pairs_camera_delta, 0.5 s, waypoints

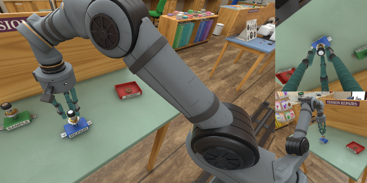R -265 80 526, -8 75 65, -65 46 -61, 39. Base. Camera 1400, 7 -76 -65

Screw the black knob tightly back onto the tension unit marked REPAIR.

rotation rx=+4.6 ry=-48.5 rz=-41.4 | base forward=+0 left=+0 turn_left=+0.0
